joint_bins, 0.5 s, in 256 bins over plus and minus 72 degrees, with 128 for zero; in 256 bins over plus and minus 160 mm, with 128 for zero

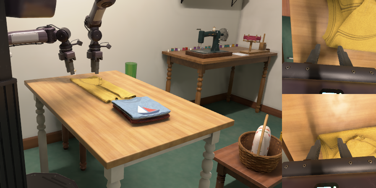R joints 77 -4 -117 49 -63 7 -6, 523 -1 828, -3 -2 -100, -45 -89 3, 42. L joints -5 6 -19 104 -41 -86 37, 404 78 837, 16 -4 -99, -41 -91 -3, 43. Torso joints 825. Base. Camera -702 -964 1211, 84 44 -32, 48 -88 5

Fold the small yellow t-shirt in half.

125 122 124 116 128 133 122 99 132 113 137 113 125 121 118 100 128 128 128 128
